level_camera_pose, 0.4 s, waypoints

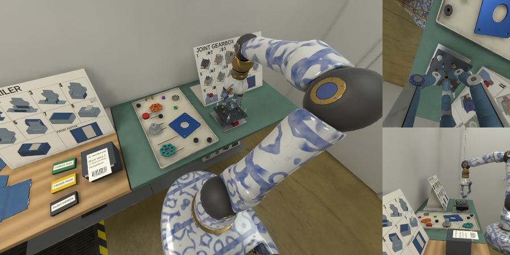R 174 480 490, 0 100 0, -39 0 92, 8, tips 0 -12 147, 11 6 147, -10 6 146. Base. Camera 613, 0 80 60, 100 0 0
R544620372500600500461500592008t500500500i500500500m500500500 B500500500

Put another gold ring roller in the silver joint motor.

R545623372500600500461500592000t500505498i495497497m504498498
